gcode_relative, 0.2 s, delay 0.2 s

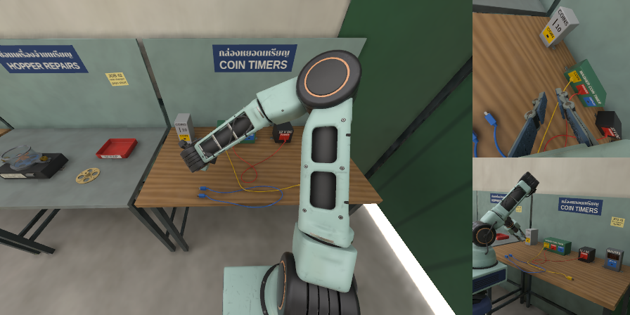R 536 253 142, 74 3 -67, 64 -31 70, 25. Base. Camera 2 134 649, 71 -1 -70, -2 -100 0

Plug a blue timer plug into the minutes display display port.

G91 G1 X-30.7 Y3.5 Z-10.9 A8.2 B7.5 C8.1 S24.8
